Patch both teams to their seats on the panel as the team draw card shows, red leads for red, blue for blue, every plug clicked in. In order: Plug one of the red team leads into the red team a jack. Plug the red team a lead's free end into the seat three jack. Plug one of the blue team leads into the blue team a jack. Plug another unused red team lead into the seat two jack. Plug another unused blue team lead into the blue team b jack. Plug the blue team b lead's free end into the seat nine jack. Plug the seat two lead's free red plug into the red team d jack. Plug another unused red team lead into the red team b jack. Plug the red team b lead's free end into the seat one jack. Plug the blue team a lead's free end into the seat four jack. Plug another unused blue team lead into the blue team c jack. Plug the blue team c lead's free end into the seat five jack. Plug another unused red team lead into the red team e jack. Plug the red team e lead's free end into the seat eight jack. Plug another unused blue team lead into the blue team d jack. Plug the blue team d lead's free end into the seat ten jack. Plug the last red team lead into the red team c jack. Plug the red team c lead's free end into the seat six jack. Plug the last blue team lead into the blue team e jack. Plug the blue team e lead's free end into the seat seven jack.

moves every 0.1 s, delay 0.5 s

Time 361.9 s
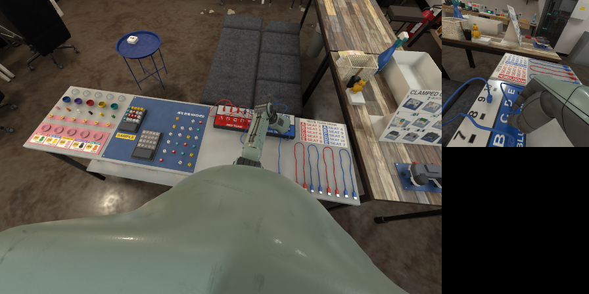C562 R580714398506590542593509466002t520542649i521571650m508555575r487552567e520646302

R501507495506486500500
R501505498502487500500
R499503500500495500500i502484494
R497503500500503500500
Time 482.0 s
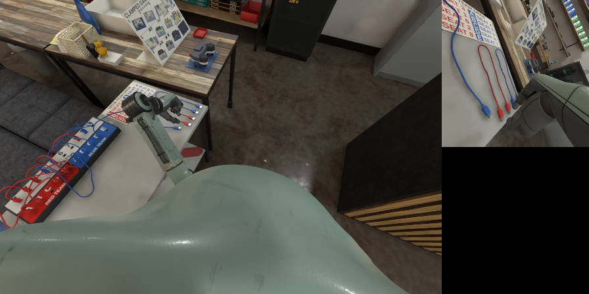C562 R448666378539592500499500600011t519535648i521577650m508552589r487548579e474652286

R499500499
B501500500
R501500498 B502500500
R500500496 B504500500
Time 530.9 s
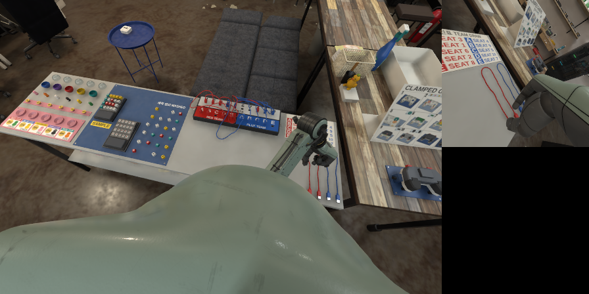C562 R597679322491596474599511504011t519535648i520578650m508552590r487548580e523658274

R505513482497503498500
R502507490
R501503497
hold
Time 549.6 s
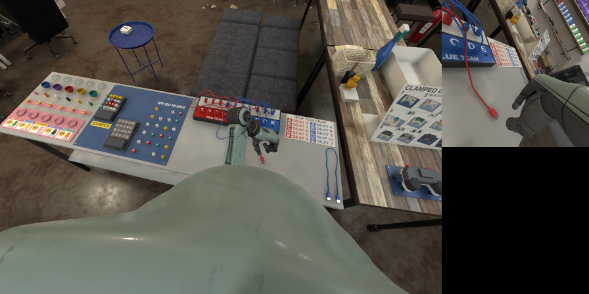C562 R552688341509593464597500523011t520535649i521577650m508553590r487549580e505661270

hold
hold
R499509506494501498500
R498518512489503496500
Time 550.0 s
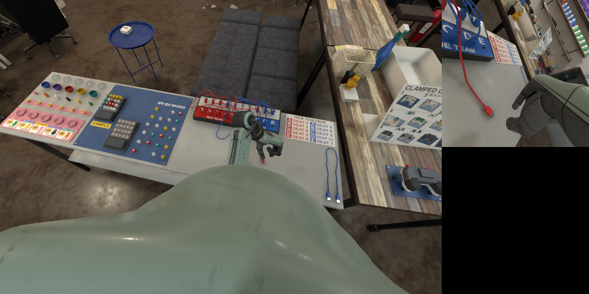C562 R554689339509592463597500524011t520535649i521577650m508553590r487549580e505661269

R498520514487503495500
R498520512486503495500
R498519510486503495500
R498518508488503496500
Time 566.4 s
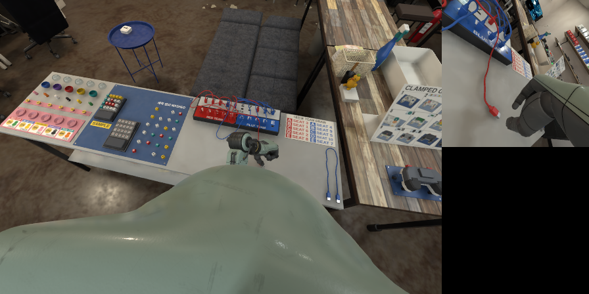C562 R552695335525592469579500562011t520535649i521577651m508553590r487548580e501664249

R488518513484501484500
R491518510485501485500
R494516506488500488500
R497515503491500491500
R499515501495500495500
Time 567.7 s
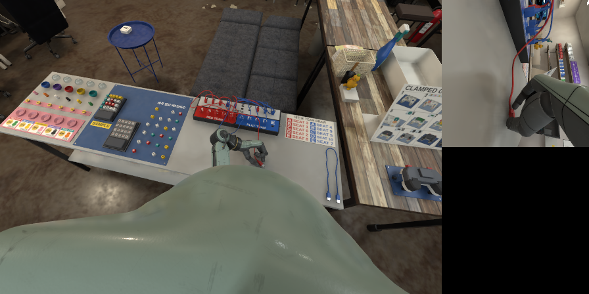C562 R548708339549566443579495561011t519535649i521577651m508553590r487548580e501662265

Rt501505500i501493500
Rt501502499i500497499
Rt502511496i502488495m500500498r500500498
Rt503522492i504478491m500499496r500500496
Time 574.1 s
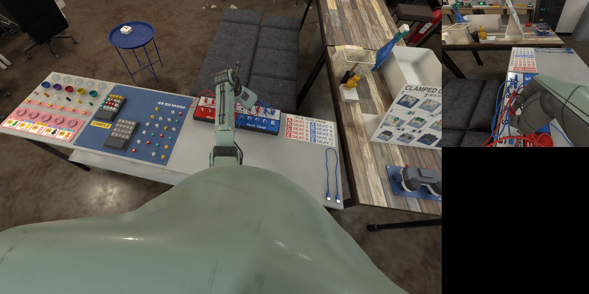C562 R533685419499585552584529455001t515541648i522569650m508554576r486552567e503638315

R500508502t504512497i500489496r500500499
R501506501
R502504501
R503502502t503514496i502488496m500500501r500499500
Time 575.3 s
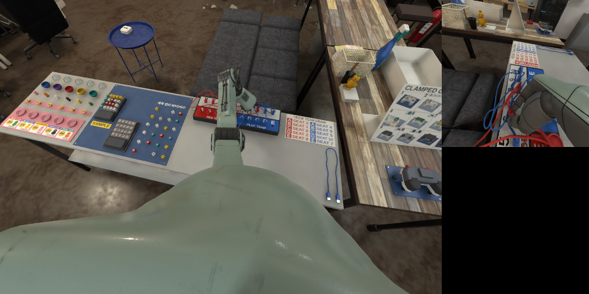C562 R534695422499590544585523453002t518541649i522568650m508554576r486551567e504630323

R497508493511494497500
R498510492509488499500
R500510495505486500500
R500510498501487501500
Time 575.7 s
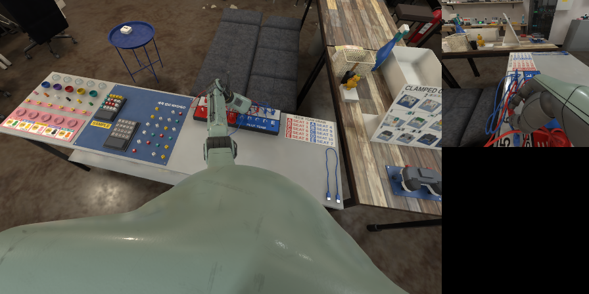C562 R532695421520581555586512450000t515545647i531566650m508554576r486551567e498635318

R499509500499495501500
R498509499498502501500
R496509500498505500500
R495508500499505500500
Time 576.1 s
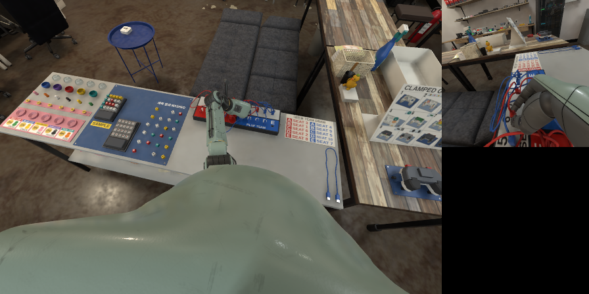C562 R531695420515572568592515463000t511542648i522566649m508554576r486551567e497646306

hold
R497508499
hold
hold
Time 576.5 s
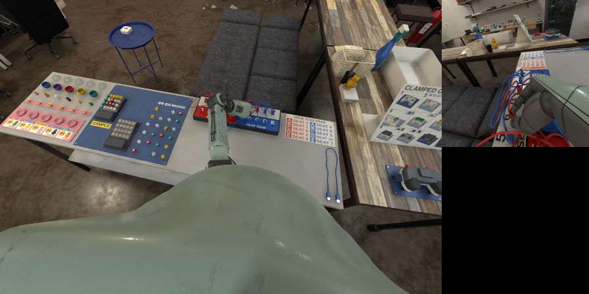C562 R531696420513573567593514467000t511540648i522564649m508554576r486551567e498647304

hold
R498504500i504480491
R500500500t510526492i503481492
R502499500499505505500t510524493i502482493
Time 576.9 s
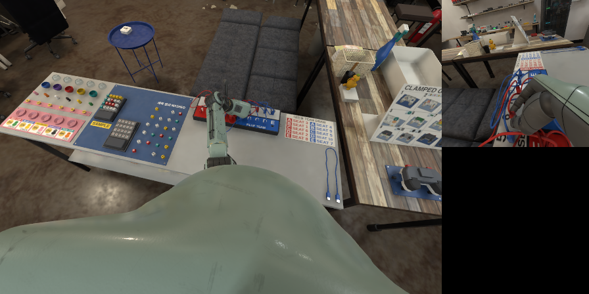C562 R530696420514574566593514465000t511540648i522565649m508554576r486551567e497646304

R503499500499510510500
R502500500498512512500t510523493i503482493
R502500500498512512500
R502499501498512511500
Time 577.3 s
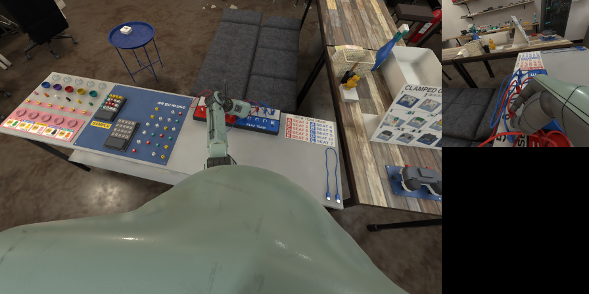C562 R530695419513574566593514465000t512541648i525565649m508554576r486551567e498646304

R502499500498511510500
R500499500498507507500
hold
R500500500500501500500t509522494
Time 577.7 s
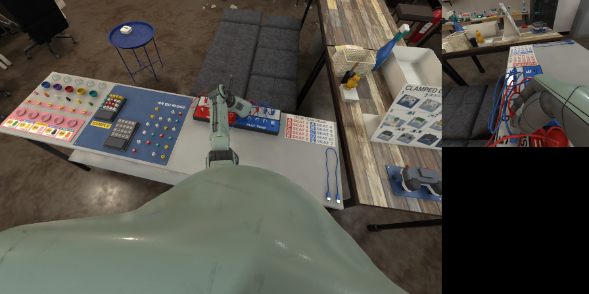C562 R531695419511577562584526452000t512541648i522566650m508554576r486551567e499643309

hold
R500500500500500500500
R501501501497498502500
R502502502495496503500
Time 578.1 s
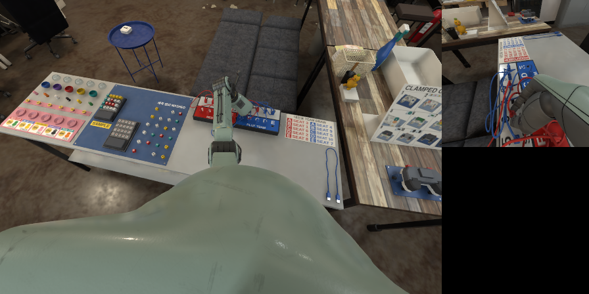C562 R532695419509580559573535442000t512541648i522566650m508554576r486551567e501638315

R503503502496496502500
R503503502
R502503501500500498500
R502503501502500497500
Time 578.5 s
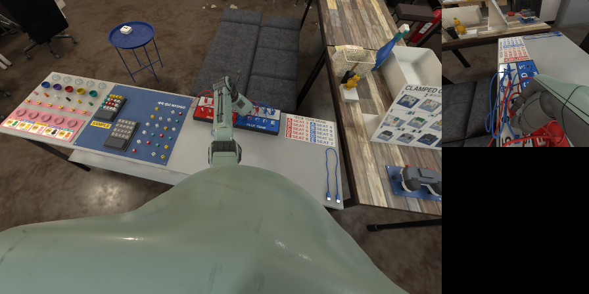C562 R532695419508581559574535442000t512541649i522566650m508554576r486551567e501638315

R501504500504497495500
R499505498505496493500
R497506498504503492500
R496507498504510492500
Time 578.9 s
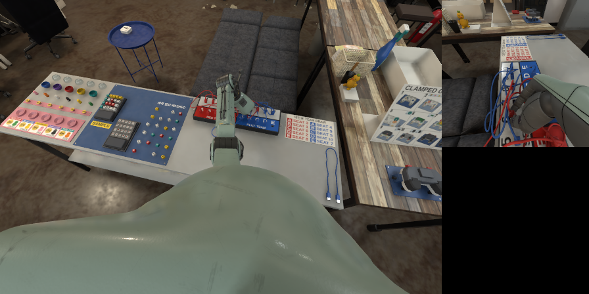C562 R533696420504583555575534444000t512541649i522566650m508554576r486551567e503636318

R497508498506503494500
R498509497507495496500
R497510497506501496500
R496511498504509496500
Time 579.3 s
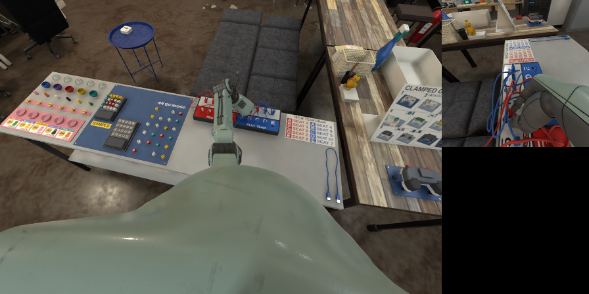C562 R533696420511579560579530446001t513541649i522567650m508554576r486551567e500639314

R497512499502505498500
R496513499502498499500
R497513498503498499500
hold
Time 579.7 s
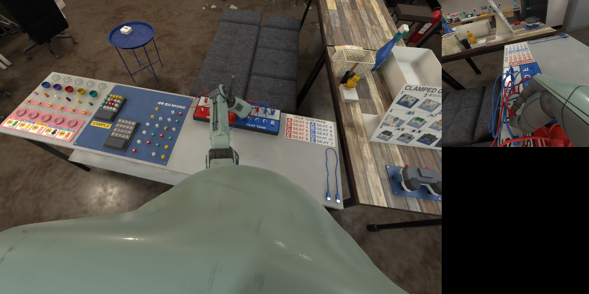C562 R532696420516573566580529448001t514540649i522566650m508554576r486551567e499642311

R497513499
hold
R497512499502501498500
R499508499502497497500
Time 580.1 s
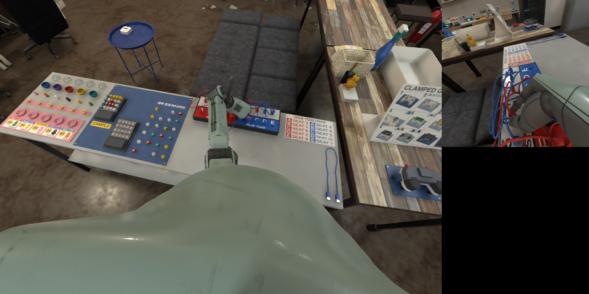C562 R532696420518572567581528448001t514540649i522567650m508554576r486551566e498642311

R500505499502493495500
R500504499504491492500
R499504498505490490500
R499504497506490491500
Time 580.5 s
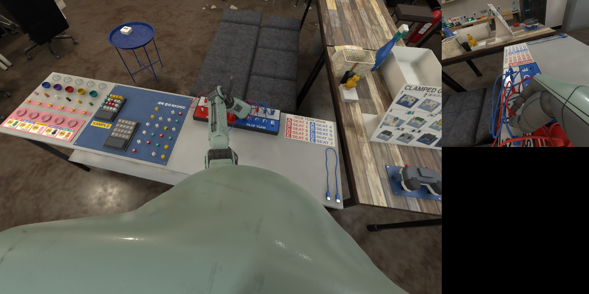C562 R532696420518572567581528448001t515540649i522567650m508554576r486551566e498642311

R499505498506491492500
R499505498504492493500
R499505498503495495500
R499505499501502498500
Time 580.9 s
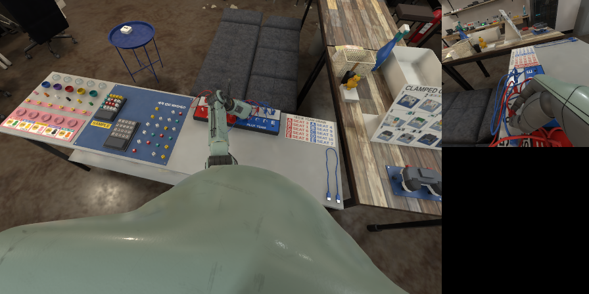C562 R532696419516570570588522458001t514540649i522567650m508554576r486551566e498646305

R499505500500507500500
R500505500502502499500
R500506499503496498500
R500506498502499500500
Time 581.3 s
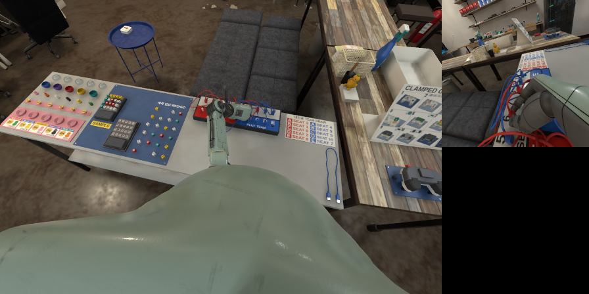C562 R531696419514564575595513472001t515540649i522567650m508554576r486551567e498651297

R501506500500503501500
hold
R500505500
hold
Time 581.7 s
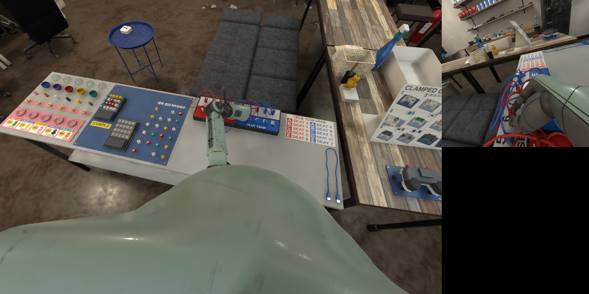C562 R531697419516564575594512469001t515540649i522567650m508554576r486551567e498650298

R500505500
Rt506527491i504478491r500500501
R501506501498498501500t507533487i505472487
R501507502497496501500t508534486i506471486
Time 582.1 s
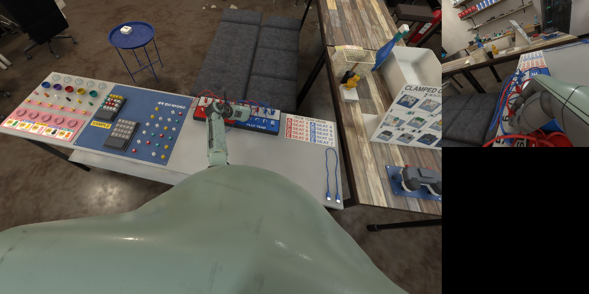C562 R532697419516563575594513468002t515540649i522567650m508554576r486552567e498650298

R501507501498497499500
R500508501500498497500
R501509502499499499500r500500499
R502509502497498503500
hold
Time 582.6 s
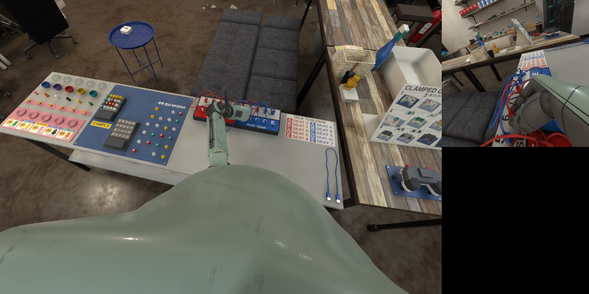C562 R532697419514565575595514471001t516540649i523566650m508554576r486552568e498651298

hold
hold
hold
R501505501t507532488i505475488m500500501r500500501
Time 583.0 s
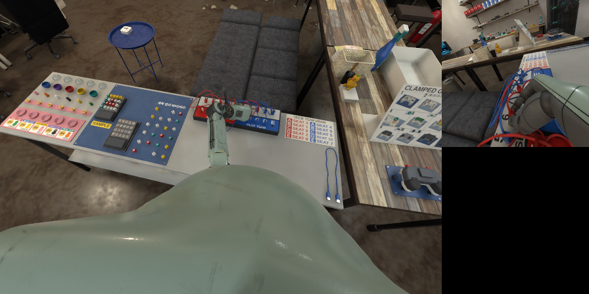C562 R532698419513566574596512473001t516540649i522566650m508554576r486551568e498651298

R501503501t505518494i502488495m500501504r501498506
R501501501499500500500t504503499i500504500m500497508r501498510
R500500501498499499500t504498500i499509501m500496509r500499509
R500499501497498497500t504498500i498510501m499499511r500499508
R500496501495498495500t504498500i499509501m499501508
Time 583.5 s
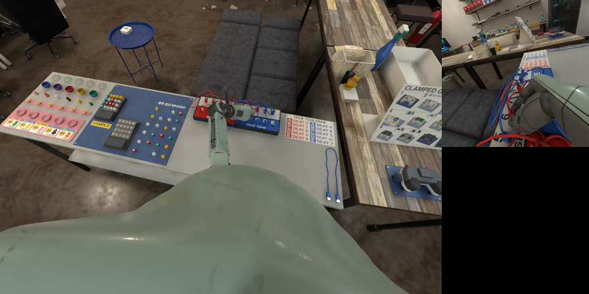C562 R532698419511567574596513474001t516540649i522566650m508554576r486551567e499651298

R499492501494498494500t502498499i499506500m499502507
R499488501494498495500t500499500i499504500
R499487501496498496500t499500500m500501503
R500488501498499498500i500501500
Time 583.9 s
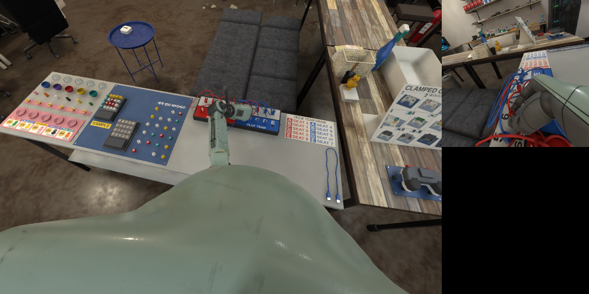C562 R531698419511568572596512474003t517539649i522570650m508551583r487549576e499651297

R500493500499500499500m500501500
Ri500499500
Ri500499500m500500499
Ri500498500m500500499
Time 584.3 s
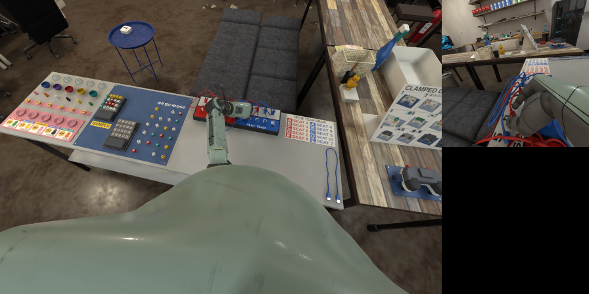C562 R531695419514573566597503476010t521536648i521578650m507552592r487548580e498649299

Rm500500498
Rt500502500i500498500m500500498
Rt500505500i501496500m500499499
Ri501495500
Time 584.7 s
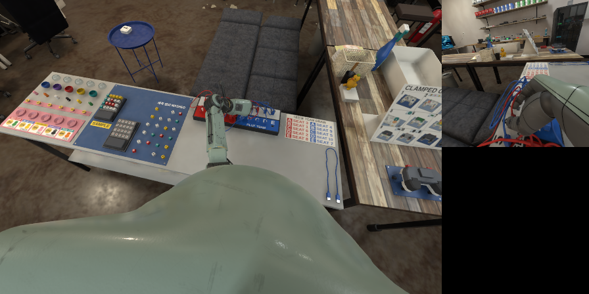C562 R531692419516574565597500477009t520537649i521577650m508553592r487548580e497649300

Rt500505500i501495500
Rt500504500i500495500
Rt500511497i501489497m500500498r500500498
Rt500501500i500499500m500500499r500500499
Rt500505498i501495498
Rm500500498r500500498
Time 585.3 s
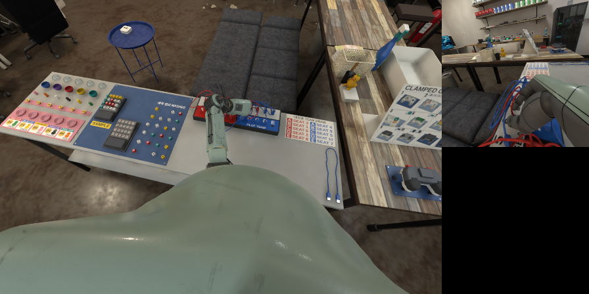C562 R531692419516574565597500477003t520540649i522573650m508552590r487548580e497649300

Rm500500497r500501497
Rm500500497
R500501500m500500497r500500498
R500504500r500500499
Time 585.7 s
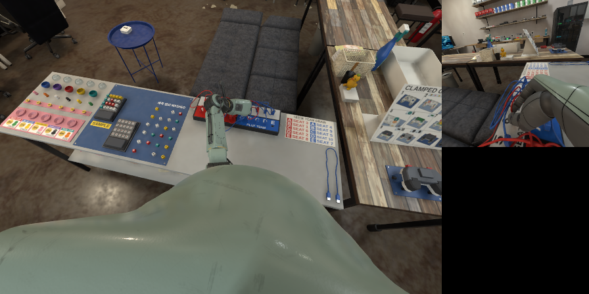C562 R531692419516574565597500477000t520545648i522567649m508552589r487548579e497649300

R500506499
R500508499
R500511499
R500513499
R500514499t499505499i500495499
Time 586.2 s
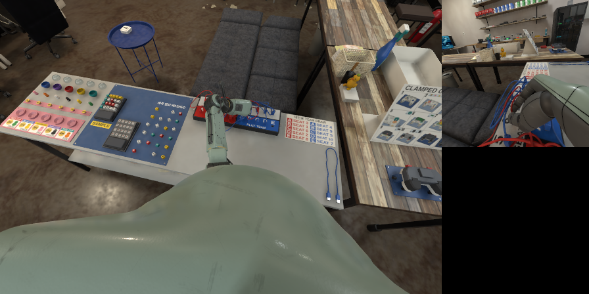C562 R531692419516574565597500477000t520546648i522566649m508552586r487549576e497649300

R500512499t499507498
Rt499508498i501493498r500500499
Rt498509497i501492497m500500499
Rt498510497i501491497
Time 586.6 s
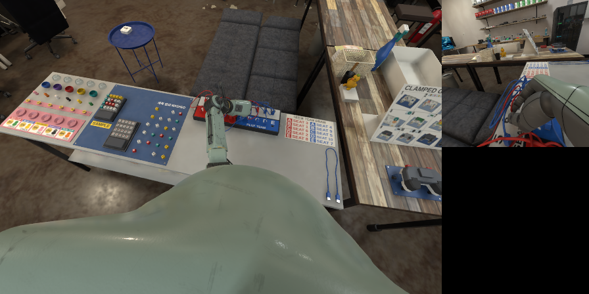C562 R531693419516574566597500477000t521546648i522566649m508553585r487549575e497649300

Rt498511497i501490497m500500498r500500499
hold
R501508500t498506498i501495498m500500501r500500501
R501505500t498497500i500504500m500499504r500500504
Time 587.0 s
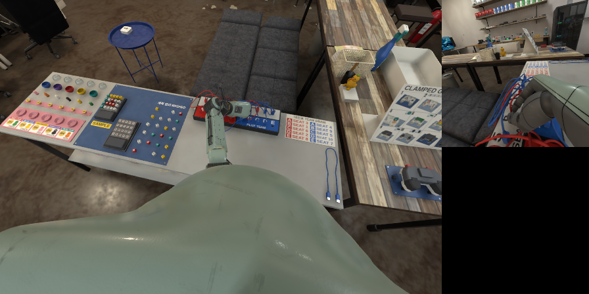C562 R531695419516573566597500477000t522545648i522567650m508552584r487549575e497649300

R501503501t497491500i499510500m500498505r500499505
R500500501t497490501i498511501m500499504r500499504
R500497500t497490501i498511501m500500503
R500494499t499496500i499508500m500501502r500500501
R500490496i499506500m500502502
R499485492t500501500
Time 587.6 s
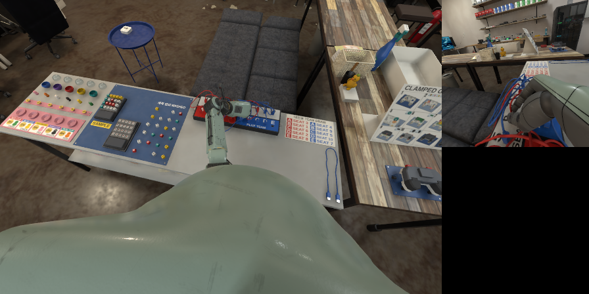C562 R531695419516574566597500477000t522545648i522567649m508552584r487549575e497649300

R498477487m500501500
R497469482i499502501
R495461478i499501501m500499500
R497459474499500500500i500498500m500499500
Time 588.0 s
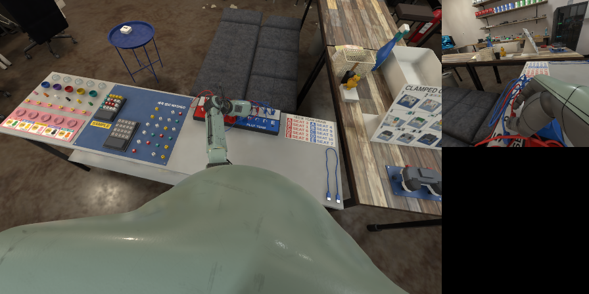C562 R531694418516574565597500477011t519534649i521577650m508552589r487548579e497649299

R511467467496500501500i500496500
R526478461493500502500
R535489458491500502500i500498500
R538496458489501502500
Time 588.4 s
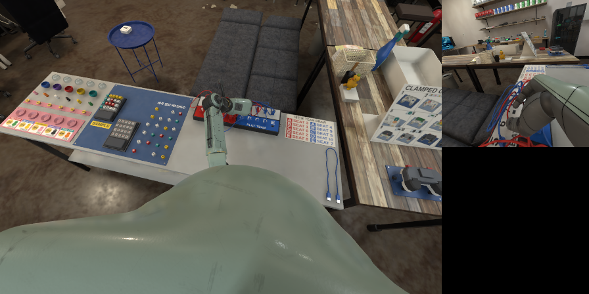C562 R530683413516574565597500477013t519535649i520581650m508553590r487548580e497652294

R539500458488501502500
R539502459488501503500
R539504459487501503500
R539504459486501503500
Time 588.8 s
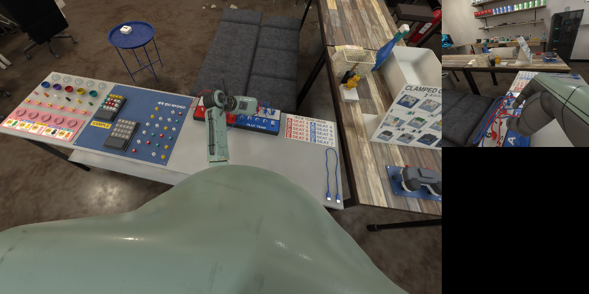C562 R534669398514578561597501477011t519535649i520578651m508552590r487548580e499656286

R539506459486500503500
R539507459486500503500
R538506460485501503500
R538507460485501503500
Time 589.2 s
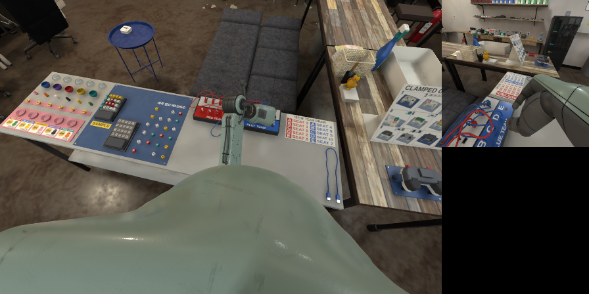C562 R550669379511588547597501476011t519535649i520578650m508552590r487548580e505659279

R539508460485501503500
R539509460485501503500
R538509460486501502500
R538510461486500502500
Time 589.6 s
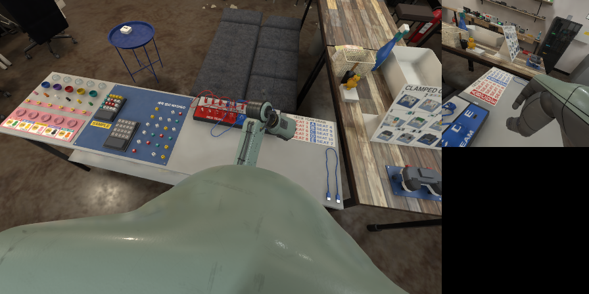C562 R567671359506596528597501476011t519535649i520578650m508552590r487548580e510659275

R538511461486500502500
R538512460486501502500
R538514460487501502500
R537516461488500502500
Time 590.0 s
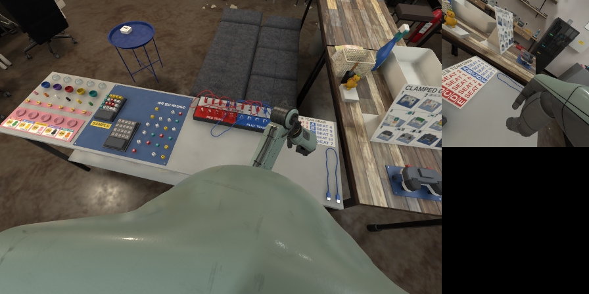C562 R584675340500600506597502475011t519535649i520578650m508552590r487548580e517659274

R535519463489500502500
R532520467491500501500
R528519472493500500500
R523518476494500500500
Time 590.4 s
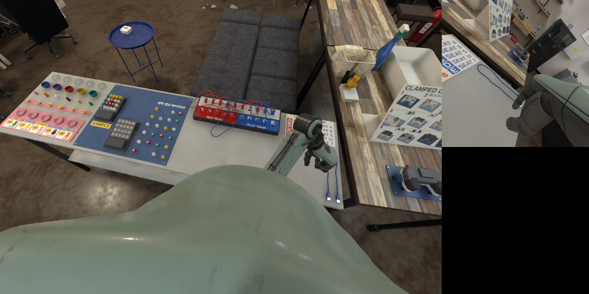C562 R601680321495599485597501474011t519535649i520578650m508552590r487548580e523658273

R518515481495500500500
R513512486
R507507492
R502502498
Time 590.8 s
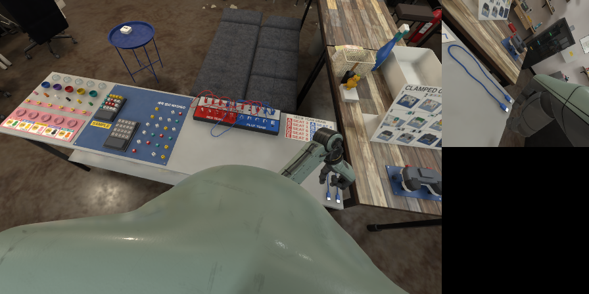C562 R616688304490595469597501474011t519535649i520578650m508552590r487548580e529657271

hold
hold
hold
R501507506491501501500
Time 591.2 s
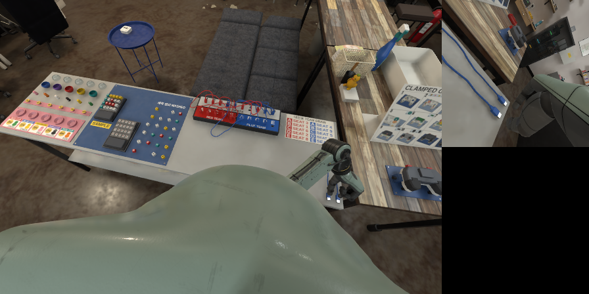C562 R624695293489592463596501474011t519535649i520578650m508552590r487548580e532656269

R502513513483501502500
R503514515482500502500
R502513511483500502500
R501512508485501502500
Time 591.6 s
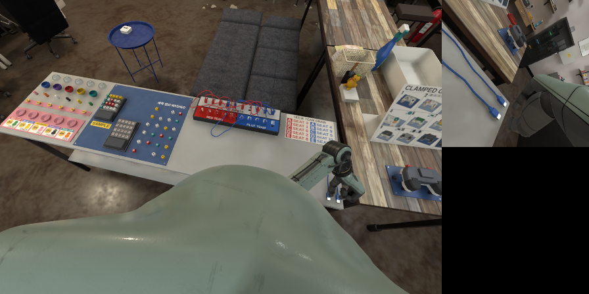C562 R625695293490592463596500474011t519535649i520578650m508552590r487548580e532657269

R501513506487501502500
R501514504489500502500
R500514502493500501500
R500513501497500500500
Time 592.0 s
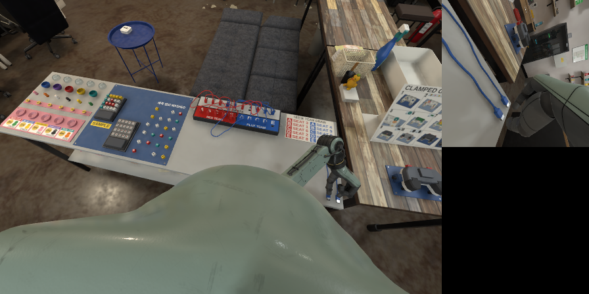C562 R625699297487583445596498473011t519535649i520578650m508552590r487548580e537652277

R499509500
R500504500
hold
R500501499
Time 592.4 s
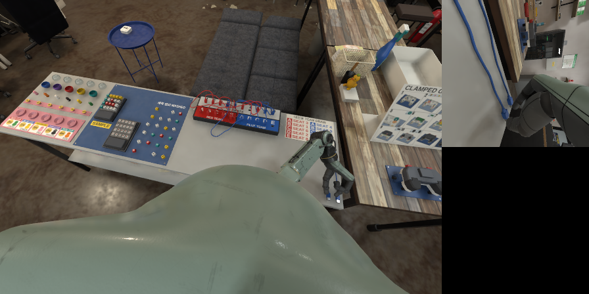C562 R626704299484568429596495473011t519535649i520578650m508552590r487548580e544645287

Rt502500500
Rt502501500i500498500
Rt502504500i501495500
Rt502505500i501494500
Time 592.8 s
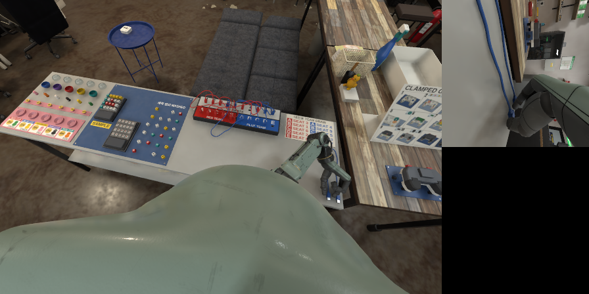C562 R626708299483566427596494473011t518535649i520578650m508552590r487548580e546643290

Rt502506500i501493500
Rt502506500i501494500
R500501500t501506500i500493500
Rt501502499i500497499
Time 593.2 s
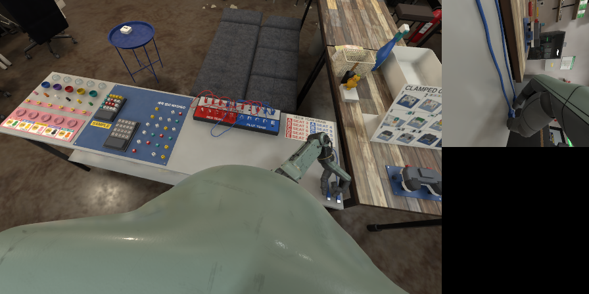C562 R626708299483567427596494473011t518535649i520577650m508552590r487548580e546643289

Rt502509497i502489496m500500498r500500499
Rt503517494i503482493m500499496r500500496
Rt503522492i504477490
Rm500500496r500500496
